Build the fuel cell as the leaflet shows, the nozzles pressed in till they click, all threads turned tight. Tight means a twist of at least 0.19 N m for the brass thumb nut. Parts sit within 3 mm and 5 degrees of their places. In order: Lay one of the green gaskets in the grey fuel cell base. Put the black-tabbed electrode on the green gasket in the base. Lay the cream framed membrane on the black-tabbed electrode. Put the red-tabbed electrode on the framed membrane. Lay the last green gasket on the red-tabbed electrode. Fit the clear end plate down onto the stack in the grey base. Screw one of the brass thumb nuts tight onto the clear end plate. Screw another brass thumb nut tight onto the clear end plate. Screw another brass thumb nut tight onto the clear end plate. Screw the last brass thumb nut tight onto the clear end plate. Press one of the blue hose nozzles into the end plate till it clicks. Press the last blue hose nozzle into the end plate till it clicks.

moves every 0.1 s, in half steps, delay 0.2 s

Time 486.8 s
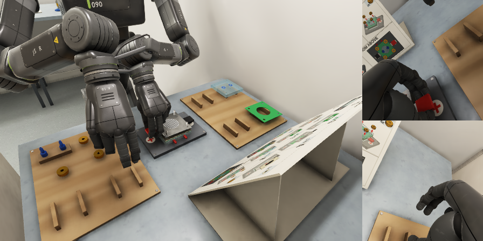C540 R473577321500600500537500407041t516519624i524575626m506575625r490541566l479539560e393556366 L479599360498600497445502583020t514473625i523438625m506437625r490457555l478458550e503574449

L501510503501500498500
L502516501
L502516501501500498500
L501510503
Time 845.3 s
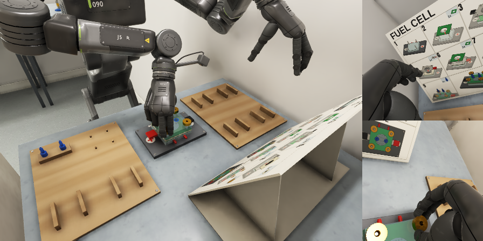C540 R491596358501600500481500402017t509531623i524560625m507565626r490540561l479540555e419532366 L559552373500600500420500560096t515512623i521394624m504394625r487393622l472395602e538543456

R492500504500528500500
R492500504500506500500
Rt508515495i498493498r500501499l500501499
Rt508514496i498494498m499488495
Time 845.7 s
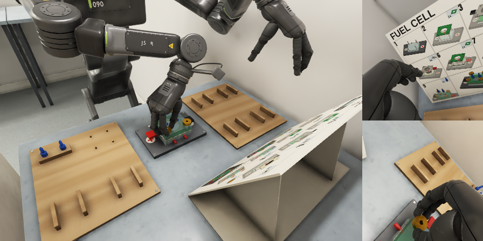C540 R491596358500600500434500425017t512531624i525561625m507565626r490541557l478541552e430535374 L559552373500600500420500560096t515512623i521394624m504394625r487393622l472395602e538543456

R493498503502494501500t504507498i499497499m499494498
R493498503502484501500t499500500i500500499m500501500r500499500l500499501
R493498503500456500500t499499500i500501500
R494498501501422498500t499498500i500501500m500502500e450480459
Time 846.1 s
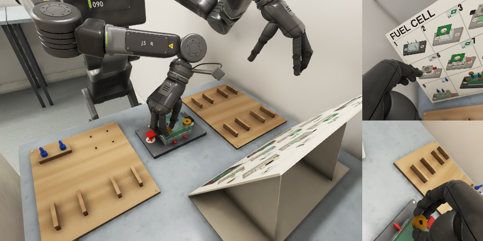C540 R491596358500600500435500424017t513531624i525561625m507565626r490542557l478542551e430535374 L559552373500600500420500560096t515512623i521394624m504394625r487393622l472395602e538543456

R496498499501398498500t500498500i499502500m500502500
R496498499500390500500t500497500i499503500m500503500
R497498501498390499500t500497500e419472455
R499498502500392500500t500498500r500500501
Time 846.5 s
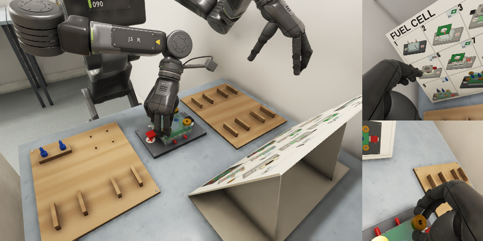C540 R491596358500600500475500403022t512529624i525564625m507567626r490541557l478540552e421532367 L558551373500600500420500560096t515512623i521394624m504394625r487393622l472395602e538543456

R499496502501392498500t502499500i500501500m500500499r500500504l501499503e414474466
R497496501501390498500m500499499r500499504l501499504
R496496502499394497500i499501500r500500506l500500502e431472480
R496498502499402497500t501500500l500500502
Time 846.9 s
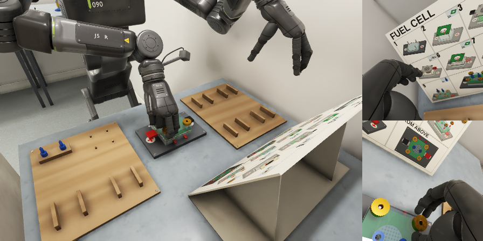C540 R491596358499600500549500413027t512526624i524567625m507569626r490541558l478540553e405527359 L558552373500600500420500560096t515512623i521394624m504394625r487393622l472395602e538543456

R497496501501412498500r499501503e474456492
R498496499501426498500r500500502l500500502
R501494498501436498500r500500502l500500502
R500498500500442500500
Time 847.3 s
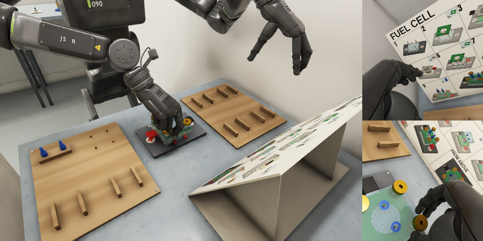C540 R490596358499600500593501463027t514526624i523567625m507569625r490541564l478540557e394521356 L558551373500600500420500560096t515512623i521394624m504394625r487393622l472395602e538543456

R500496500498452499500t501500500
R500496500499474497500l501500501
R497498501
hold
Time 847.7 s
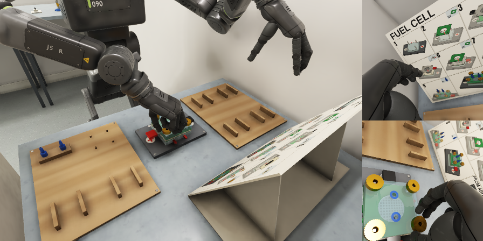C540 R491596358500600500600500503027t514526624i523568625m507569625r490541566l478539559e394518356 L558552373500600500420500560096t515512623i521394624m504394625r487393622l472395602e538543456

hold
hold
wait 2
R498498503
hold
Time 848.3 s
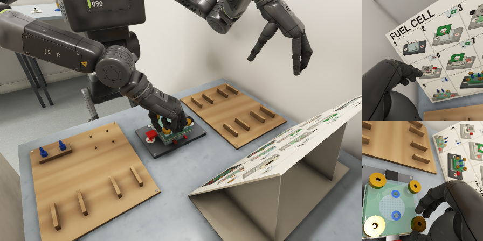C540 R490596358500600500600500506027t515526624i523568625m507569625r490541566l479539559e394519356 L558552373500600500420500560096t515512623i521394624m504394625r487393622l472395602e538543456

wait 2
Rt500504500i500496500m500495500
R499498502500504500500
R499496502500508500500i500496500m500495500
R499496502500514500500t500498500i500496500m500495500
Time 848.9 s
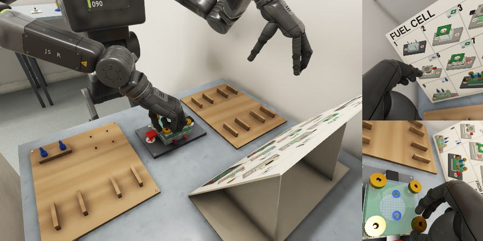C540 R490596358500600500600500506023t515528624i523566625m507566625r490541566l479539559e394519356 L558552373500600500420500560096t515512623i521394624m504394625r487393622l472395602e538543456

R498498503500530500500i500496500m499500500e503494499
R498500503500546500500i500496500e496514499
R496500502500556500500t500501500i500501500m500497499e490540501
R497498501500562500500t501511498i499496499m500492498r500500499l500500499e492562504
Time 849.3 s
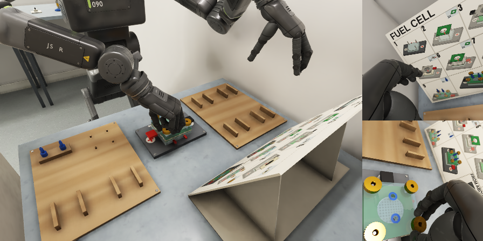C540 R491596358500600500600500491022t515526624i524561625m506565626r490541566l479539559e394518356 L558552373500600500420500560096t515512623i521394624m504394625r487393622l472395602e538543456

R498498499500580500500t502521494i499491497m500487495r500500497l500500497e509574511
R498498499500600500500t502525491i498488495m499484493
R497498498500612500500r500500497l501500497
R495498497499608502500t506524491i498490496m498481492r500500497
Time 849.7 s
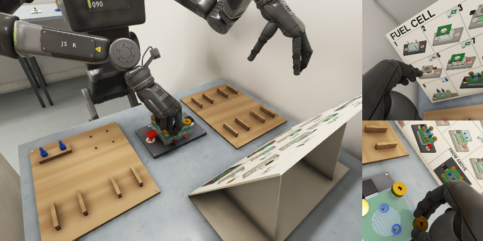C540 R491596359500600501584500446016t514531623i524559625m507565626r490541564l479540557e393528356 L558551373500600500420500560096t515512623i521394624m504394625r487393622l472395602e538543456

R492496494499574502500t510524491i498492497r500500497l501501498
R491496496499534502500t512524491m498479491r500500497l500500498
Rt507522492i498493498m499478490r500500497l500500498
hold
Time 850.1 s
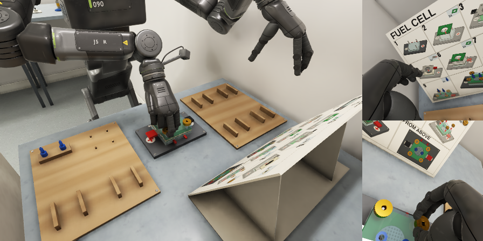C540 R492596359501600500539500408013t514533623i524556624m506566627r490540561l479540554e404536361 L559552373499600500420500559096t515512623i521394624m504394625r487393622l472395602e538543456

Rr500501498l500501498
R491498496t502511497i499496499m499489496r500500499l500500499
Rt499500500i500500499m499500500r500500501l500500501
Rt500499500i500501500m499501500
Rt500499500i500502500m500501500
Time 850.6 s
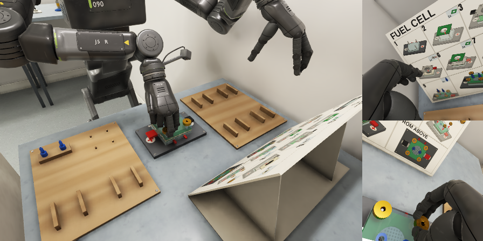C540 R492596359501600500538500408013t515533623i524556624m506566627r491541558l479540552e405536361 L559552373500600500420500560096t515512623i521394624m504394625r487393622l472395602e538543456

Rt500498500i499502500m500501500
Ri499502499m500502499
Rt500498499
Rm500501500
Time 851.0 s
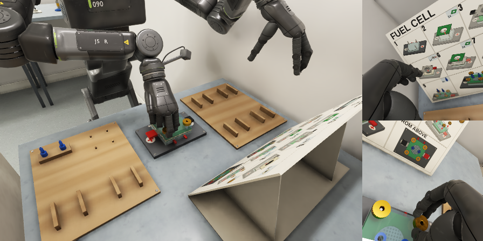C540 R491595359501600500537500407018t514531624i525560625m506568627r491540559l479540553e405536361 L558552373500600500420500560096t515512623i521394624m504394625r487393622l472395602e538543456

Rt500500499
Rt501498502i499503501m501496499r499500507l500499506
R496492502t501503500i499500500m500495497r499500506
R496480502t501510498i499496499m500492496r500500502l500500502
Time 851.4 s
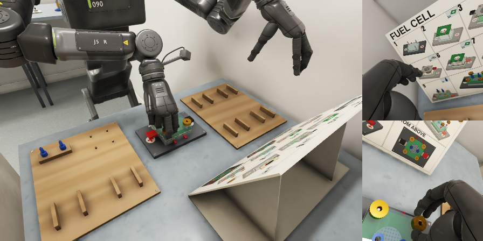C540 R491596358500600500537500407023t514529623i524563624m506570627r491540559l479540553e405536361 L558552373500600500420500560096t515512623i521394624m504394625r487393622l472395602e538543456

R499470502t500499501i500502501m500499500r500500502l500500502e501480496
R499468502m500502501e499478494
R499474502
Rt500498500i500501500
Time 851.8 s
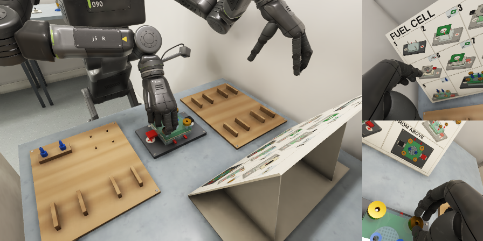C540 R490593358500600500537500407015t515533623i523562625m506563624r490540564l478539558e404534360 L558552373500600500420500560096t515512623i521394624m504394625r487393622l472395602e538543456

hold
hold
hold
R477498499498504499500
R455498496498508499500
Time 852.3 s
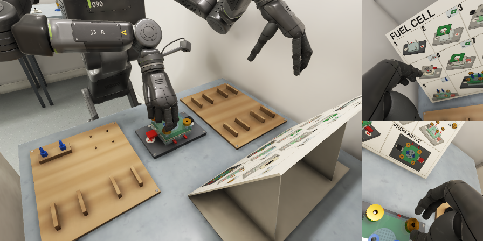C540 R490590358500600500537500407024t515528624i524566626m506567625r490540566l478539560e405532360 L558552373500600500420500560096t515512623i521394624m504394625r487393622l472395602e538543456

R431500492498514499500
R420502490497516501500
R426502491497514501500e445498489
R444500494498510499500e457496493
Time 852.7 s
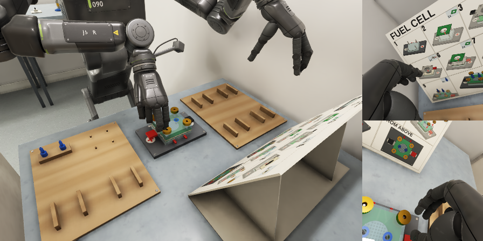C540 R481590357501600499531499405024t515528624i524566626m506567625r490540566l478539560e395533358 L558552373500600500420500560096t515512623i521394624m504394625r487393622l472395602e538543456

R469498496
hold
hold
R501498503
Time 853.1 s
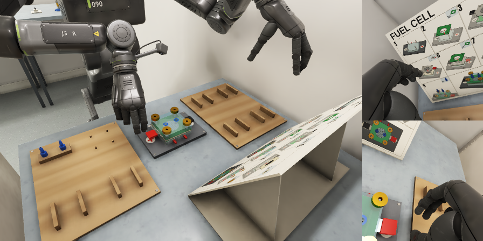C540 R472590355501600498525497403024t515528624i524566626m506567625r490540566l478539560e389533357 L558552373500600500420500560096t515512623i521394624m504394625r487393622l472395602e538543456

hold
Re499518504
Re495552514
Re492580523
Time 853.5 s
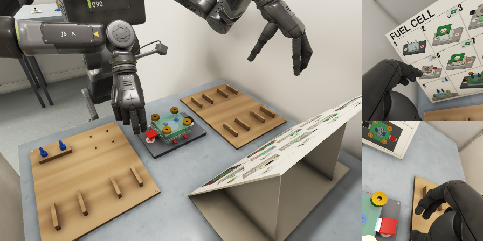C540 R472590356501600498525498403024t515528624i524566626m506567625r490540566l478539560e390533357 L558552373500600500420500560096t515512623i521394624m504394625r487393622l472395602e538543456

Re494588530
Re497590537
Re503588543
Re506584548
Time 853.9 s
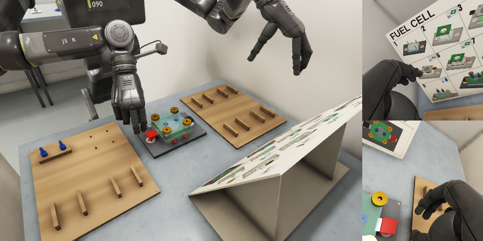C540 R472590356501600498525498403024t515528624i524566626m506567625r490540566l478539560e388546361 L558552373500600500420500560096t515512623i521394624m504394625r487393622l472395602e538543456

Re512580554
Re516576559
R497498501e521574565
Re526570568
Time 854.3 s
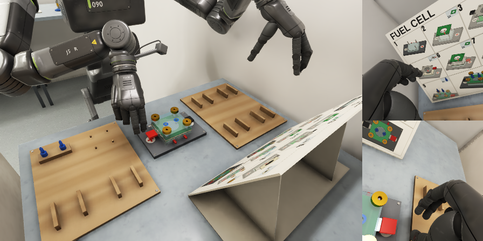C540 R472590356501600498526498403024t515528624i524566626m506567625r490540566l478539560e389563370 L558551373500600500420500560096t515512623i521394624m504394625r487393622l472395602e538543456

Re531564572
Re537558578
R497500501497502501500e542550581
Re545542583
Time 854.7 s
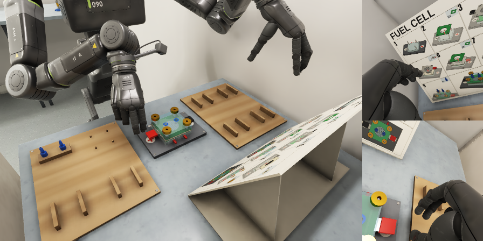C540 R472590356501600498526498403024t515528624i524566626m506567625r490540566l478539560e394577383 L558552373500600500420500560096t515512623i521394624m504394625r487393622l472395602e538543456

Re538530572
hold
hold
R498498499500500500500
